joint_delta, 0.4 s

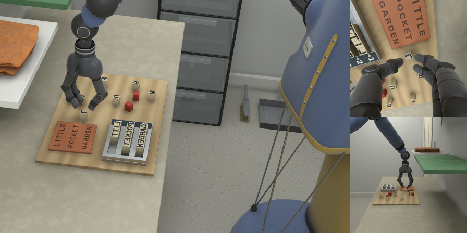R joints 126 14 -140 96 -47 30 -158, 831 -98 74, 1 0 -100, 82 -57 1, 25, tips 0 -24 177, 15 23 178, -15 23 178. Torso joints 544. Base. Camera 955 1357 1148, -22 -76 -61, -97 21 9

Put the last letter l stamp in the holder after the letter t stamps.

R493501503498495495499501t500500500i500501500m500499500 B500500500
